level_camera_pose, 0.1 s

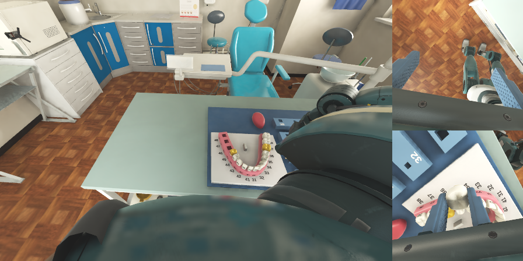R 321 408 269, 0 100 0, -47 0 -88, 29. L -444 68 47, 0 100 0, 86 0 50, 110. Base. Head -30 48. Camera 538, 0 74 67, 100 0 0
R580602317500600500453500412029 L389517262500600500586500550110 B500500500 E500500

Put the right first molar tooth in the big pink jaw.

R571602321500600501438501422020 E501500
